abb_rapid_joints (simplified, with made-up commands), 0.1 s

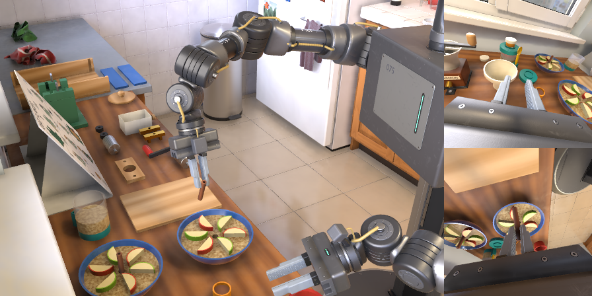R joints 102 3 -105 55 -69 34 47, 632 -17 147, -8 37 -93, -98 -20 0, 11. L joints 47 69 -67 132 2 -56 -101, 569 332 143, 94 -8 -34, -9 -100 0, 31. Torso joints 638. Camera 822 928 816, -21 -83 -51, -97 25 -1
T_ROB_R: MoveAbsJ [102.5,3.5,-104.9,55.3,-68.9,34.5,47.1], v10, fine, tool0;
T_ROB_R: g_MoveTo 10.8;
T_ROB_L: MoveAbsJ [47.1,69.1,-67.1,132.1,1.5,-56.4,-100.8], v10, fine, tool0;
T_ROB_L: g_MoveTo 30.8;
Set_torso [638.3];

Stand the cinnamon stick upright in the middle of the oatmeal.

T_ROB_R: MoveAbsJ [95.8,11.4,-91.7,67.9,-63.5,21.1,63.7], v600, fine, tool0;
T_ROB_R: g_MoveTo 7.2;
T_ROB_L: MoveAbsJ [47.1,69.1,-67.1,132.1,1.6,-56.5,-100.8], v10, fine, tool0;
